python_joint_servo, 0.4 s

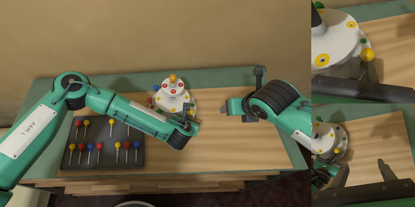R joints 121 57 -119 113 89 -60 36, 612 -277 242, 41 15 -90, 33 -94 0, 70. L joints 88 -1 -114 89 36 -73 101, 642 -128 61, 76 -5 -65, -13 -99 -8, 14. Torso joints 608. Base. Camera 246 -153 763, 51 22 -83, 31 -95 -7
right.servo_j([2.112, 1.000, -2.073, 1.973, 1.549, -1.050, 0.631])
right.gripper.move(0.070)
left.servo_j([1.540, -0.025, -1.986, 1.558, 0.622, -1.280, 1.771])
left.gripper.move(0.014)
torso.move(0.608)
base.move(0.000, 0.000, 0.000)

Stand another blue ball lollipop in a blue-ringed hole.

right.servo_j([2.116, 1.000, -2.071, 1.973, 1.554, -1.055, 0.629])
left.servo_j([1.563, -0.021, -1.985, 1.609, 0.636, -1.312, 1.793])
torso.move(0.606)
